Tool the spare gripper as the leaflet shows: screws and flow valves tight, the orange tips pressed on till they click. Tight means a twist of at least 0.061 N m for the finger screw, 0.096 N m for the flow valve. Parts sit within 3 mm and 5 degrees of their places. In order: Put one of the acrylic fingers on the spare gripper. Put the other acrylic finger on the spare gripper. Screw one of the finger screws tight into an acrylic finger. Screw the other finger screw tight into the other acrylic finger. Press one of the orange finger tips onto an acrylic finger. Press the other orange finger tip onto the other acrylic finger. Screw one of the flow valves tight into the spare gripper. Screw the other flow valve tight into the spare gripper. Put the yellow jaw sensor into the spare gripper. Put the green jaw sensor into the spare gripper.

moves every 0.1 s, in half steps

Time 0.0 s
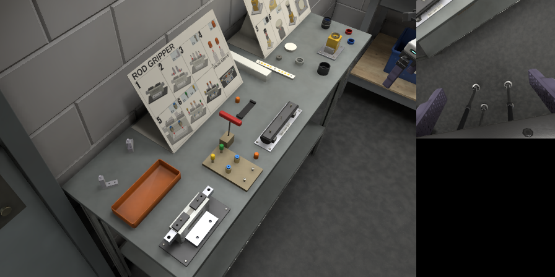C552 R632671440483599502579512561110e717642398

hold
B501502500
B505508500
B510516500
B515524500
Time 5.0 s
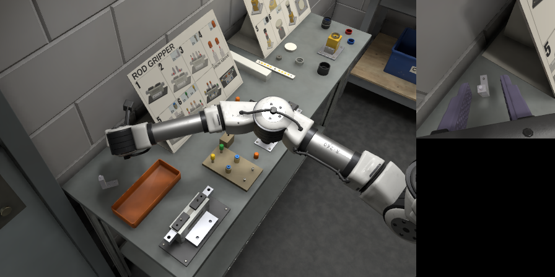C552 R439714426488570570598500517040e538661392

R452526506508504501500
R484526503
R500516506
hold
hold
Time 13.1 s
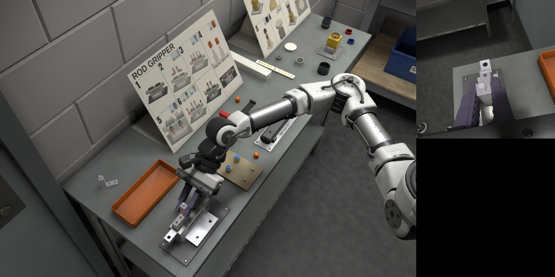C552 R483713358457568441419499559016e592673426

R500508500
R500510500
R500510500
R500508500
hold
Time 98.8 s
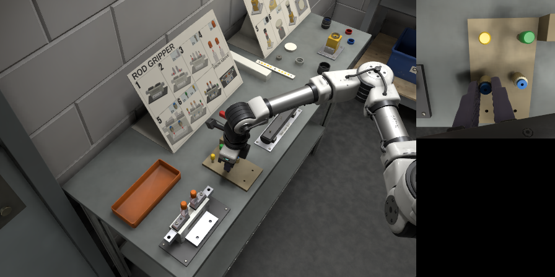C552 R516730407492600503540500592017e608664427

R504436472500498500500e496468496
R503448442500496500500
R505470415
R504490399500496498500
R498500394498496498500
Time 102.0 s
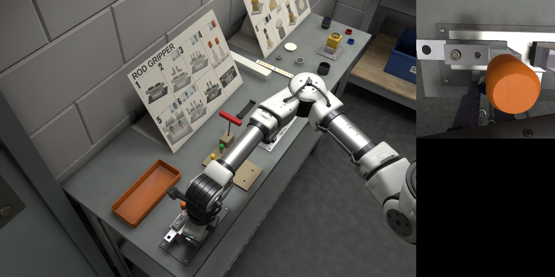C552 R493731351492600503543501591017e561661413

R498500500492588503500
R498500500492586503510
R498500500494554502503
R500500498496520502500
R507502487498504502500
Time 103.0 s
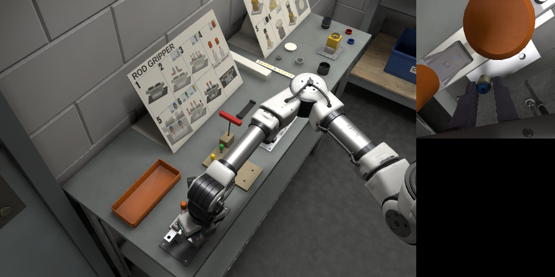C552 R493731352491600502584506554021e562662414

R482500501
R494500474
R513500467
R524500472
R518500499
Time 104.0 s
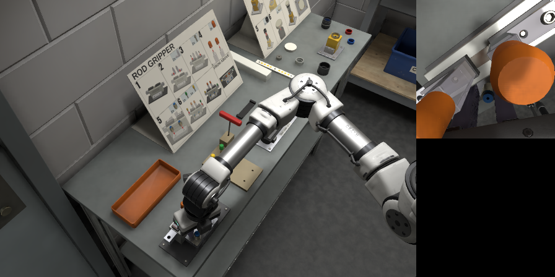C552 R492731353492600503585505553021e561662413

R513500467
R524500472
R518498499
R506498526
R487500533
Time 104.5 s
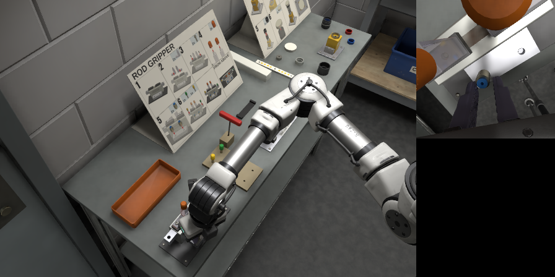C552 R495731350491600502584506554022e561661413

R476502528
R482502501
R494500474e479506488
R513500465
R524498472
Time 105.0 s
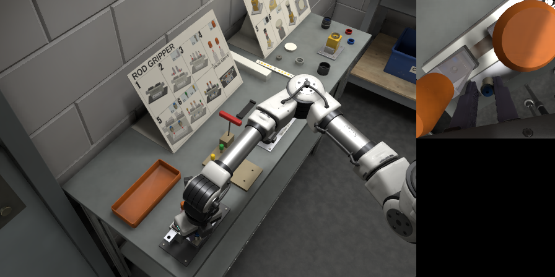C552 R492731352493600504585504553022e559662412

R518498499
R506500526
R487500533
R476500528
R482500501
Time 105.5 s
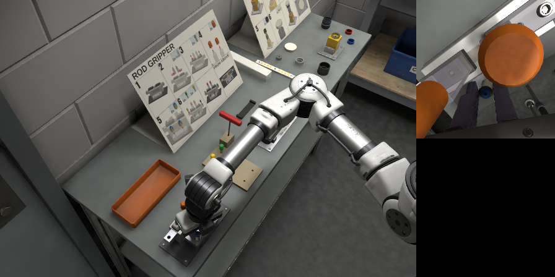C552 R492731353492600502584506553020e561662414

R494502474
R513502465
R524500472
R518500499
R506500526
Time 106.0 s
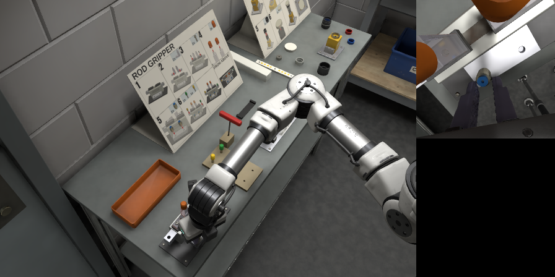C552 R495731349492600503584505553020e560662413

R487500533
R478500528
R490500507
R507500485
R509500483
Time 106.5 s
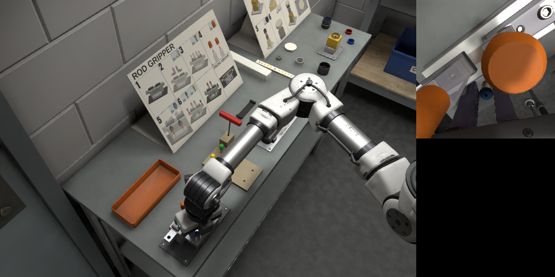C552 R493731352492600503584506553020e561662413

R504500494
hold
hold
R507500487
R514500479
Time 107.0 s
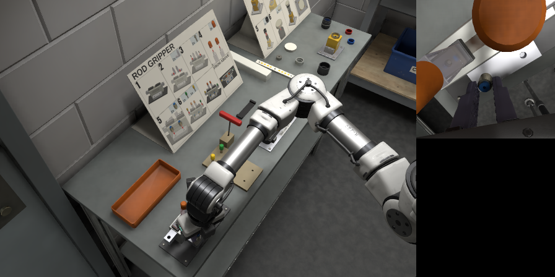C552 R494731350492600503584505553020e560662413

R512500499
R504500526
R487500535
R476500528
R482500501
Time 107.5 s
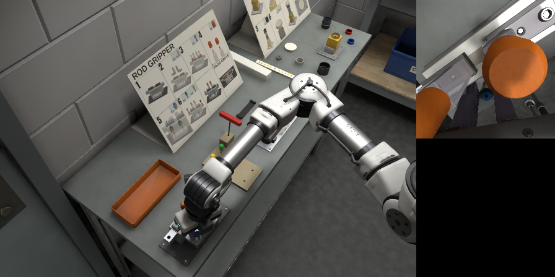C552 R492731354492600502584506553020e562662414

R494500474
R511500467
R522498474
R518498499
R506500526
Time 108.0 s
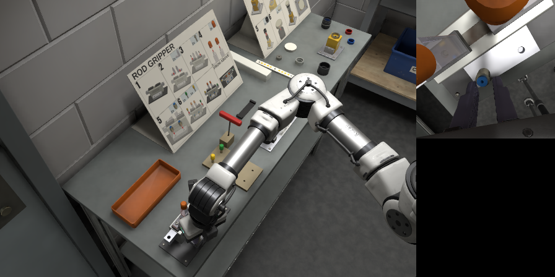C552 R495731349492600503584505554021e560661413

R487500533
R476502528
R482502501
R494500474
R513498467
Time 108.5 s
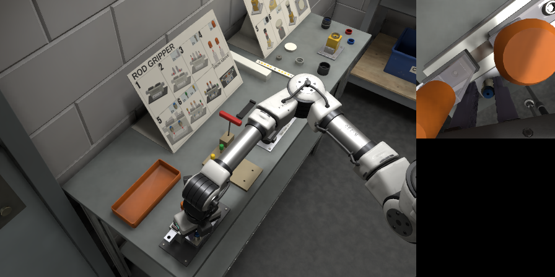C552 R492731352493600503585504553022e560662413

R524498472
R518498499
R506500526
R487500533
R476500528
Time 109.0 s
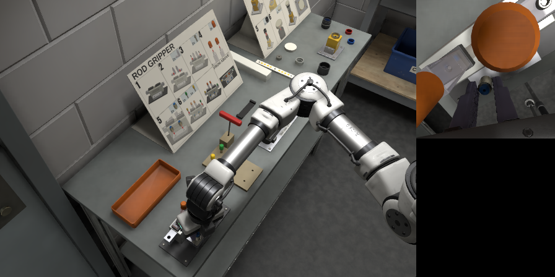C552 R493731352491600502584506554021e562662414

R482500501
R494500474
R513500467
R524500474
R518500499e517508513
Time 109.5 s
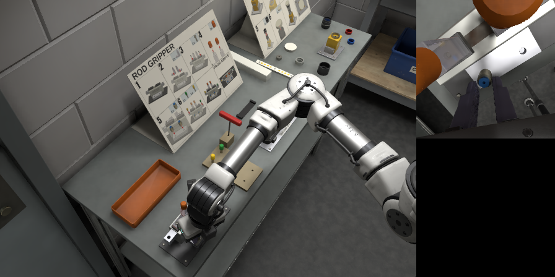C552 R494731349492600503584505553020e560661412

R506500526
R487500533
R476502528
R482502501
R492500475
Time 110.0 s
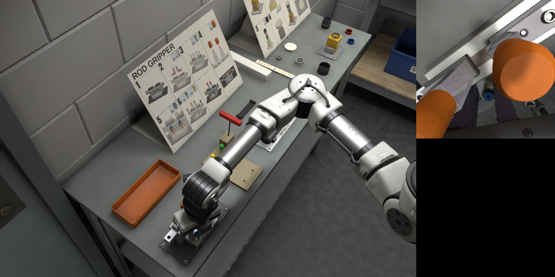C552 R492731353492600503585505553022e561662413

R513500467
R526500470
R520500496
R506500526
R487500533
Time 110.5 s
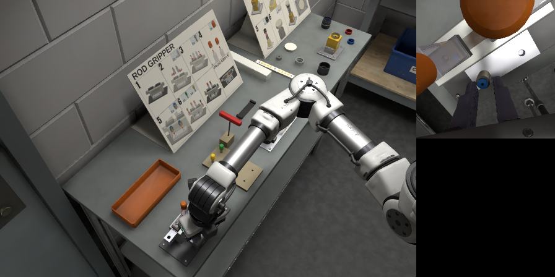C552 R494731351491600502584506554022e561662413

R474500528
R480500504
R494500474
R513500465
R526500470
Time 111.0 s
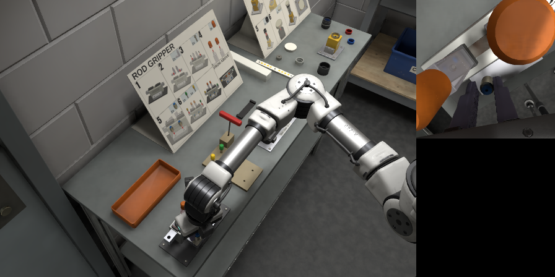C552 R494731350492600503585505553021e560662412

R522500494
R506500524
R487500533
R478500528
R489500509
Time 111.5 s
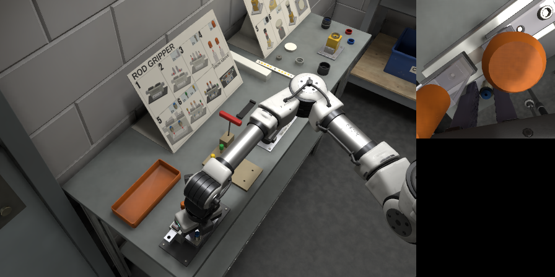C552 R492731354492600503584505553020e561662413

R505500488
R509500483
R503500492
hold
hold
R500500500504462500500
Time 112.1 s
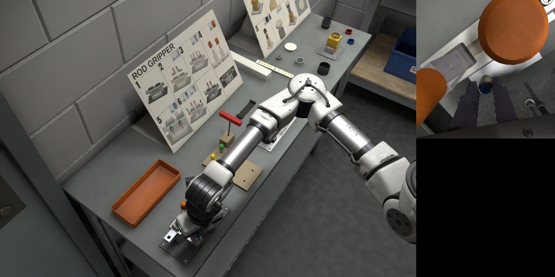C552 R493731351492600503584505553020e561662413

R500500500506424498500
R500500500508406497500
R500500500508412497500
R500500500504444500500
R500500500502478500500
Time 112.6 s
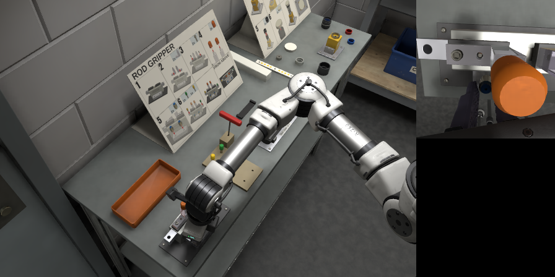C552 R493731351492600503532500595020e561661413

hold
R500500500500502500480
hold
hold
hold
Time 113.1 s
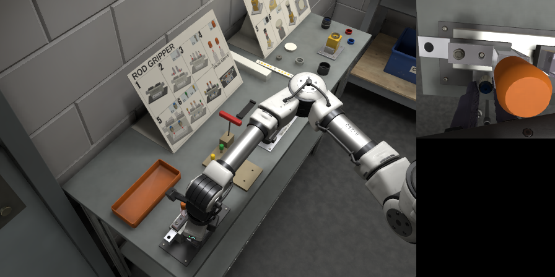C552 R493731351492600503531500595020e561661413

hold
hold
R500500500500502500500
R500500500498524500500
R500500500496548500500
R500500500494562502500e500510500
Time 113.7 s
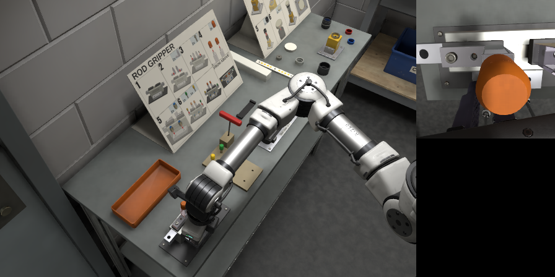C552 R493731351492600503547501588017e560661413

R500500500494564502500
R500500500494564502500
R500500500494560502500
R500500500496538500500
R500500500498514500500
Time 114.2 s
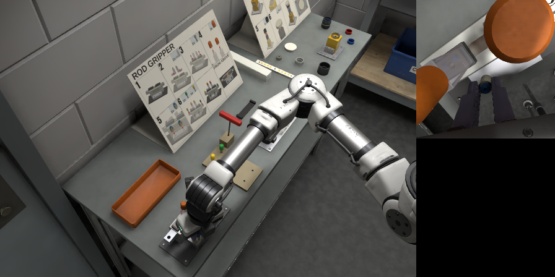C552 R493731351492600503584505554017e561662413

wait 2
R500500500500500500510
R500500500500500500504
R504500494
R511500481
R515500487
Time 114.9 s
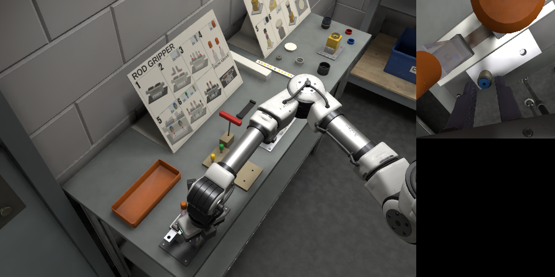C552 R494731350492600503584505553027e560662413

R509500513
R494500533
R479500536
R475502518
R485502487
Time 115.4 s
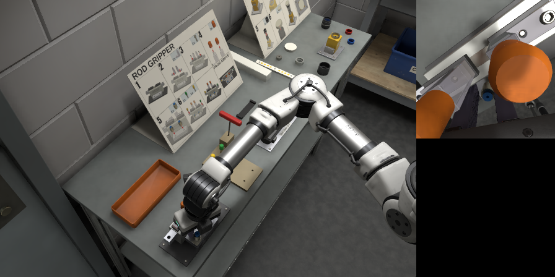C552 R491731353492600503584505553021e561662413

R504500468
R521500464
R519498481
R502500504
R491500517
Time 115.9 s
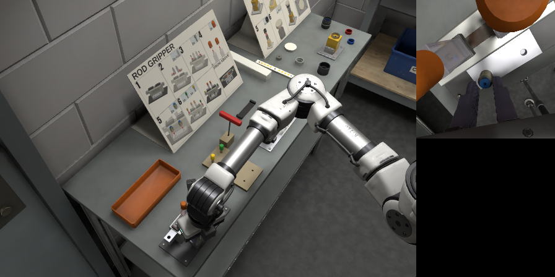C552 R494731350492600503584505553021e560662413

R493500513
hold
R500500500
hold
R500500500502480500500
R500500500504444500500
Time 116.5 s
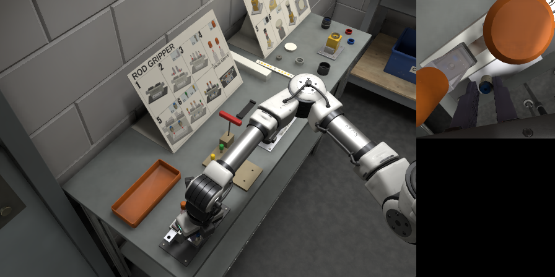C552 R493731351492600503581505558021e561662413

R500500500508416497500
R500500500508406497500
R500500500506426498500
R500500500504464500500
R500500500502490500500
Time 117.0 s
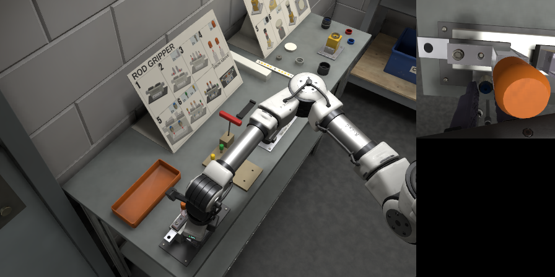C552 R493731351492600503531500595021e561661413

hold
R500500500500500500480
hold
hold
hold
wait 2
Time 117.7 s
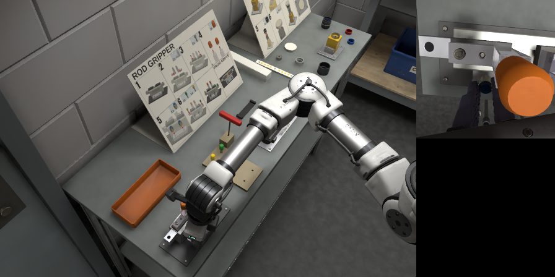C552 R493731351492600503531500595017e560661413

hold
hold
R500500500498514500500
R500500500496540500500
R500500500494558502500
R500500500494564502500
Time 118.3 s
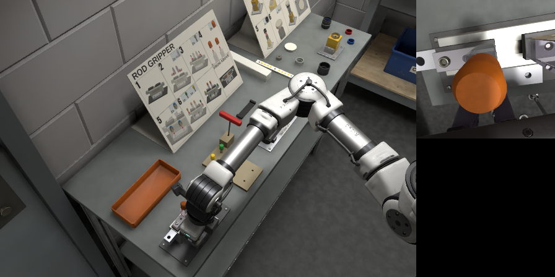C552 R493731351491600503557502582017e561661413

R500500500494564502500
R500500500494564500500e500512502
R500500500496550500500
hold
R500500500500506500500
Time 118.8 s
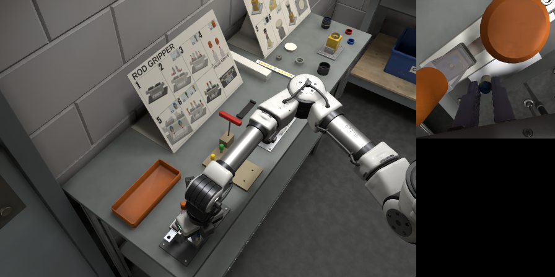C552 R493731351492600503584505554017e560662413

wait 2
R500500500500500500510
R500500500500500500504
R504500494
R513500481
R513500487
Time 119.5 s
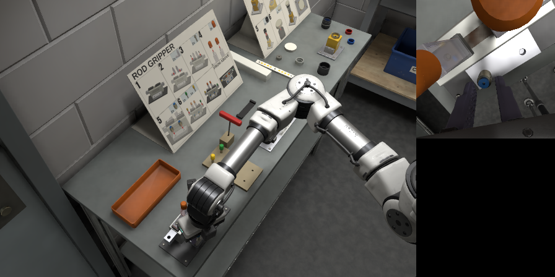C552 R494731350492600503584505553027e560662413

R509500513
R494500533
R479502534500502500500
R477502518
R485502487
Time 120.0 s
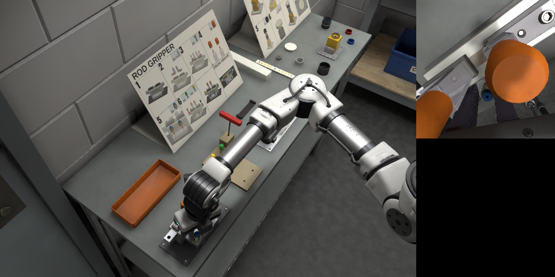C552 R492731353492600503585506553021e561663413

R504500468
R521500466
R520498478
R500500506
R489500519
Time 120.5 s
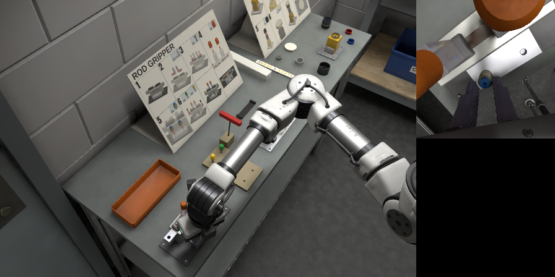C552 R494731350492600503585505553021e560662413

R493500513
hold
hold
hold
R500500500502472500500
R500500500504446498500
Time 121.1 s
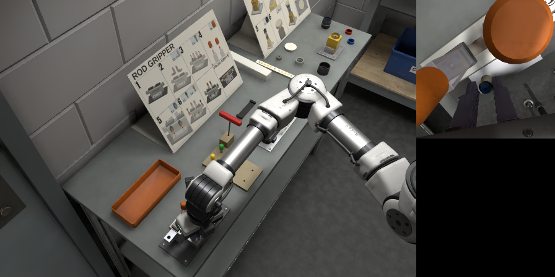C552 R493731351492600503580505559021e561662413

R500500500506436498500
R500500500506438500500
R500500500504460500500
hold
hold
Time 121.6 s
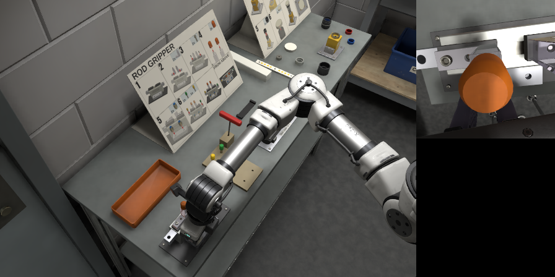C552 R493731351492600503550502587021e561661413

R500500500500500500480
hold
hold
hold
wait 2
R500500500500504500500
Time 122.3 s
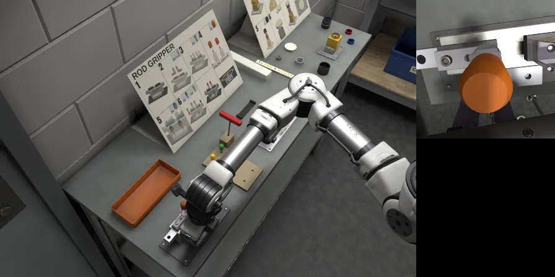C552 R493731351492600503550502587017e561661413

R500500500498518500500
R500500500496534500500
R500500500496544502500
R500500500496546502500
R500500500496546500500
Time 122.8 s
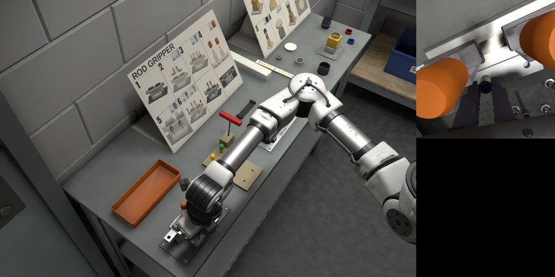C552 R493731351492600503575504566017e561661413

R500500500496542500500
R500500500498526500500
hold
hold
R500500500500500502510
